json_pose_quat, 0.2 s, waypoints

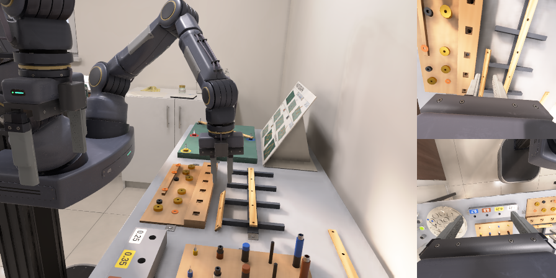R 268 -421 255, 0 0 -100, 0 100 0, 110. L 490 -76 84, 8 1 -100, 99 10 8, 27. Base. Camera 538 -801 430, -12 94 -31, 99 13 4
{"right": {"position": [0.268, -0.421, 0.255], "rotation": [0.001, 0.000, -1.000, 0.000], "gripper": 0.110}, "left": {"position": [0.490, -0.076, 0.084], "rotation": [0.025, 0.671, 0.740, 0.030], "gripper": 0.027}, "base": [0.000, 0.000, 0.000]}

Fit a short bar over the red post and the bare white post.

{"left": {"position": [0.492, -0.107, 0.049], "rotation": [0.032, 0.698, 0.715, 0.031]}, "base": [0.000, 0.000, 0.001]}
